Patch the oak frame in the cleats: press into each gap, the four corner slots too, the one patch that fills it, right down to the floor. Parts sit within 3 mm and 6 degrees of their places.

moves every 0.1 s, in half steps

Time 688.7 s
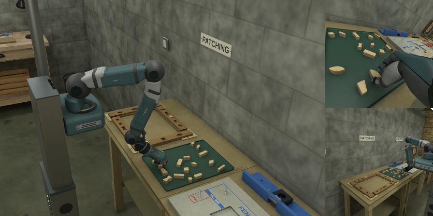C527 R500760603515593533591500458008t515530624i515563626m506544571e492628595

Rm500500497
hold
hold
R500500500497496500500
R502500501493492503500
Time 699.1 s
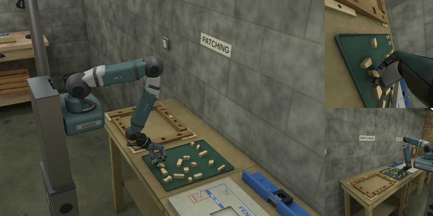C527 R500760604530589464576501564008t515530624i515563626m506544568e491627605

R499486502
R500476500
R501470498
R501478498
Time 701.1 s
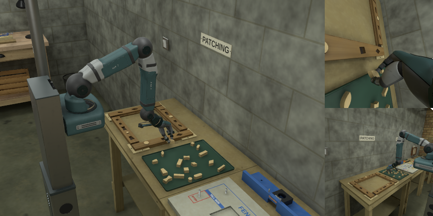C527 R513750647537590477553500585008t515530624i515563626m506544568e478613631

R496500600502482501500
R494500600502482504500
R488500601502482504500
R484498603502482501500
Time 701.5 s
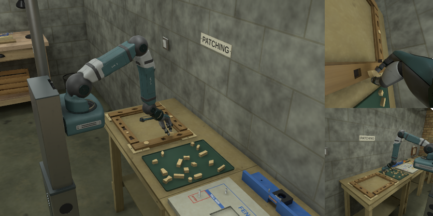C527 R512750670538591483540501592008t515530624i515563626m506544568e472613640

R478498604502482501500
R474500604500482503500
R468500605500482503500
R463500606503482502500
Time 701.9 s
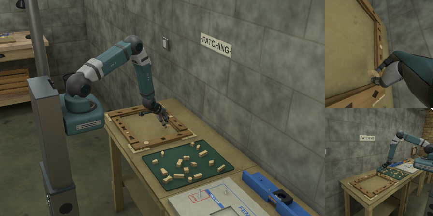C527 R507750691538592488528501596008t515530624i515563626m506544568e465615649

R458498605503482502500
R454498604500482503500
R450500604500482503500
R444500602502482501500
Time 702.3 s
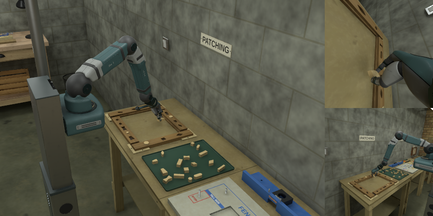C527 R498750712538592493515501599008t515530624i515563626m506544568e458618658

R438500603502482501500
R432500601500482503500
R428500601500482503500
R423498597500482503500
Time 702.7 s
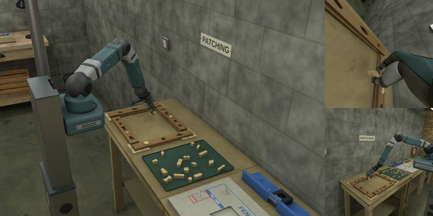C527 R486750730537593498504501600008t515530624i515563626m506544568e448622665

R419498595500482503500
R413498593503482502500
R409500588503484502500
R408500582500484503500
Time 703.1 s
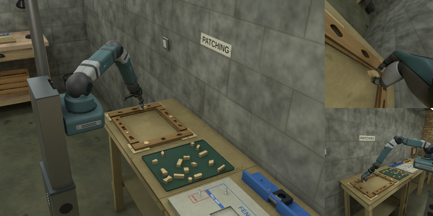C527 R467750751535593503490500600008t515530624i515563626m506544568e438628671

R414500574500484503500
R436506553502488501500
R461512529
R480514511500498500500
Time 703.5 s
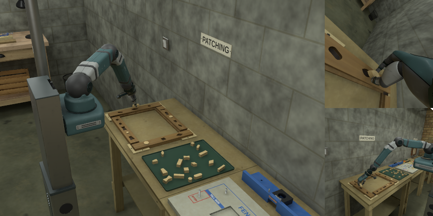C527 R456752761534594506483500599008t515530624i515563626m506544568e431633675

R492512504500498500500
hold
hold
R498500499
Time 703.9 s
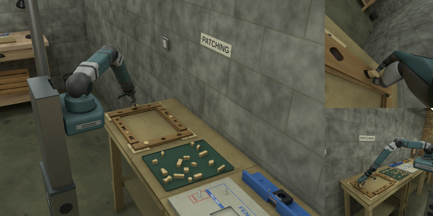C527 R455753761534594506483500599008t515530624i515563626m506544568e431635675

hold
hold
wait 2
R497504498
R492510497
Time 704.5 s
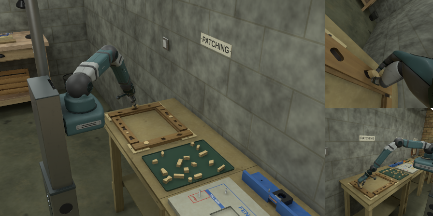C527 R455753761534594506483500598008t515530624i515563626m506544568e430635675

R494512498
R498510499500500500500
R500508500
R500506500
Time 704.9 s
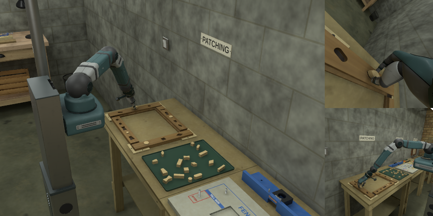C527 R454755761534594506482500598008t515530624i515563626m506544568e430637675

hold
R500502497
R498502499
hold
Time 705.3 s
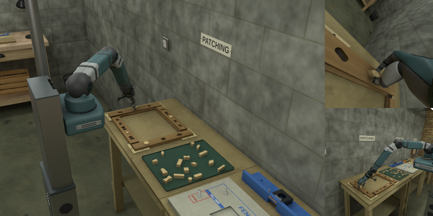C527 R454756761534594506482500598008t515530624i515563626m506544568e430637676

R498502499
hold
hold
R500502500
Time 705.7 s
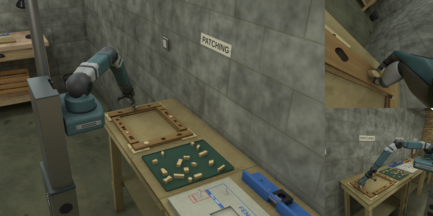C527 R454756761534594506482500598008t515530624i515563626m506544568e430637676

hold
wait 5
R500500500
R502498501
hold
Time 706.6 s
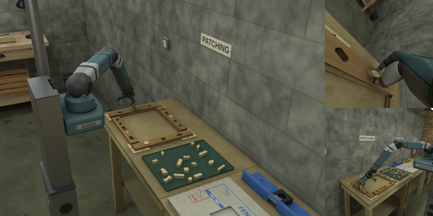C527 R454756761534594506482500598008t515530624i515563626m506544568e430638676

R502500501
hold
R501502498
R501504498
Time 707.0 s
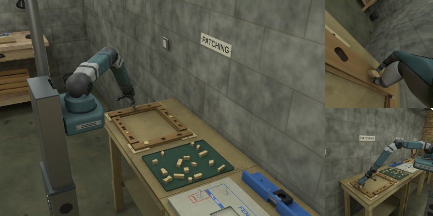C527 R454756761534594506482500598008t515530624i516563626m506544568e430638676

hold
R500502500
R498502499
hold
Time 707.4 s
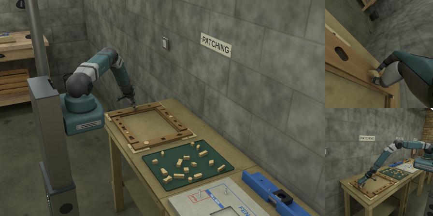C527 R454757761534594506483500598008t515530624i515563626m506544568e430638676

R498502499
hold
hold
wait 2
R500500500
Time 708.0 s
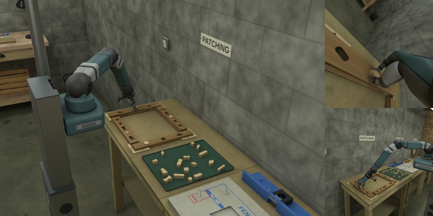C527 R454757761534594506483500598008t514530624i515563626m506544568e430638676

R500498500
R502498501
hold
hold
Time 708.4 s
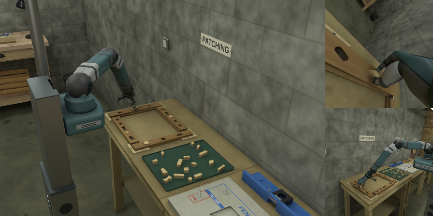C527 R454757761534594506483500598008t515530624i515563626m506544568e430638676

R502500501
hold
R500502500
R500502500
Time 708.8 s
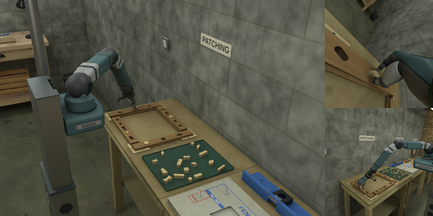C527 R454757761534594506483500598008t515530624i516563626m506544568e430639676

R500502500
R500502500
R498502499
hold
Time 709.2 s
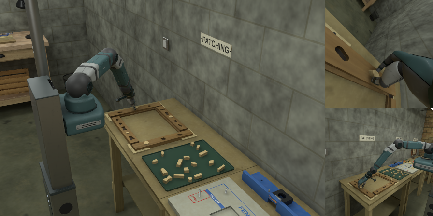C527 R454757761534594506483500598008t515530624i516563626m506544568e430639676

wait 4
Rt501502499i500498499
Rt501500500i500499500
Rt500498500i500502500
Rt500496500i500505500
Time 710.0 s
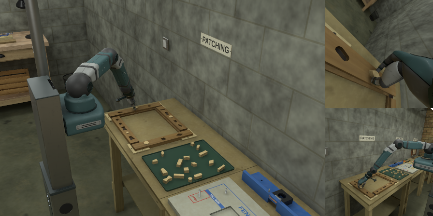C527 R454757761534594506483500598010t515529625i515564626m506544568e430639676

Rt500492500i500509500m500500502
Rt500494500i500509500m500499503
Ri500507500m500499503
Rm500500503
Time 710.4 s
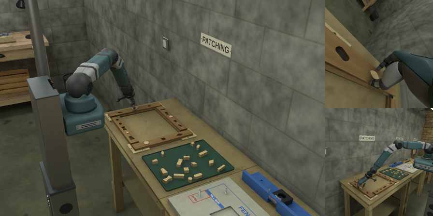C527 R454757761534594506483500598021t515522624i515573626m506543571e430639676

R500500500i500499500m500501503
hold
R500496500i499497500
R500488500t500501500
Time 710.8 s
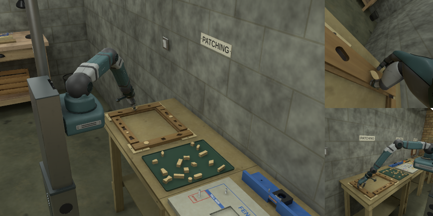C527 R454757761534594506482500598021t515522624i515572626m506544574e430639676

R500482497i500499500
R500478493
R504482481500502500500
R507490469
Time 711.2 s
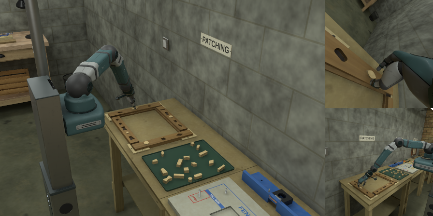C527 R454753760534594506483500599020t515523624i515571626m507544574e430634675

R507502466500502500500
R504510481
R502516494
R500518500
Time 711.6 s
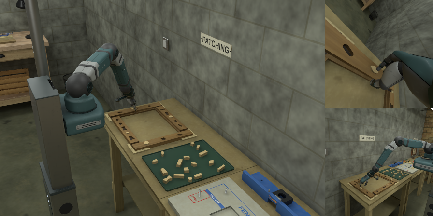C527 R455755755534594506484500599020t515523624i515571626m507544574e431633675

R500514500
hold
hold
hold
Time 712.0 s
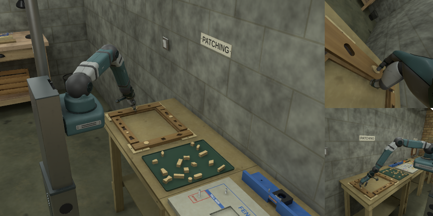C527 R455756755535594506484499599019t515523624i515571625m507544574e431634675

R507488497499502502500t500502500i500498500
R515472493498506503500t500504499i500496499m500500498
R543464484499516509500t500504499m500500497
R571472469498528513500t500504499i500497499m500500497
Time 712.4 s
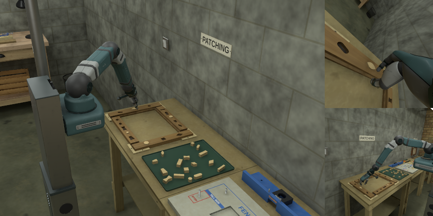C527 R458752754532595504489500599015t515526624i515568625m507544572e433630674

R598482454499540519500t500499500i500501500m500500502
R613492442501546520500t500501500i500499500m500500501
R620498433502550521500m500500499
R616500427505550521500m500500497
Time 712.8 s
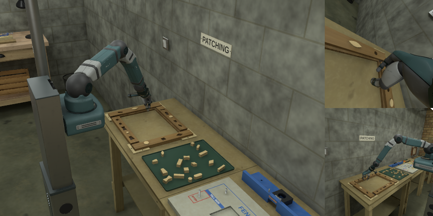C527 R479750743518598496520500598013t515527624i515567624m507544572e445626668

R613500422506552519500t500501500m500500497
R610500418508552520500t500499501i500502501m500500503
R607498413509552518500t500502500i500499500m500500502
R602498410511550515500t500500501i500500501m499500504
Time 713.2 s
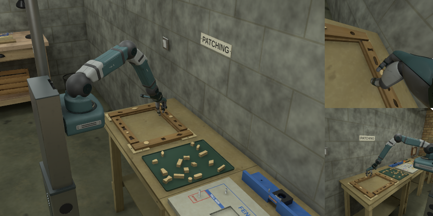C527 R503750725501600499558500581012t515528624i515567625m507544572e457625661

R596500404512550514500t500503500i500497500m499500501
R593500401512550514500t500499500i500501500m500500502
R586500397515550513500i499500500m500500501
R583500395516550511500i500501500
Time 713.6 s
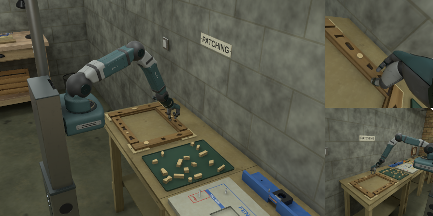C527 R521750705493599510583500555013t515527624i515567625m506544574e468623651

R577500390518550510500
R570502388519550508500
R566502385520550507500
R561502384521550505500
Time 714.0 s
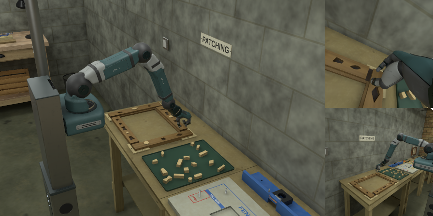C527 R533750686493597525596500527013t515527624i516567625m506544574e476622639

R555502382522548503500
R549502381523548502500
R543504379524548500500
R537504380527548497500
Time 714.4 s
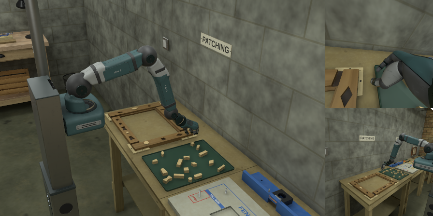C527 R544750663503591542600500492013t515527624i516567625m506544574e483622627

R529506381526546494500
R524506388525542493500
R516506414519532494500
R511504442513520495500
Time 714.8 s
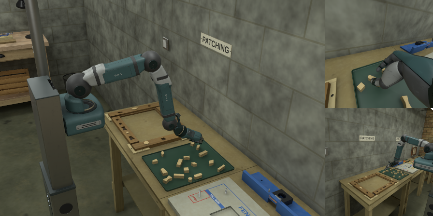C527 R550751642522581554593500462013t515527624i516567625m506544574e488624616

R503502471505510496500
R501500488
hold
R501500498500500500500
hold
